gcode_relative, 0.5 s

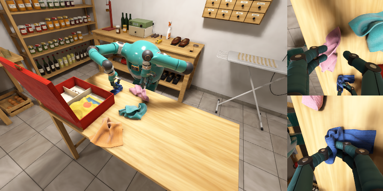R 453 8 46, -36 0 -93, 93 -1 -36, 2, tips 0 -13 146, 12 6 146, -12 6 147. L 443 273 139, -1 -1 -100, 99 -17 -1, 35, tips 0 27 145, 12 -25 147, -12 -26 147. Base. Camera 1174 658 714, -68 -37 -63, -51 86 5

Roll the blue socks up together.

T1 G91 G1 X5.0 Y0.7 Z-1.8 A0.1 B4.0 C0.5 S0.0
T2 G91 G1 X0.0 Y0.0 Z0.0 A0.0 B0.0 C0.0 S34.6
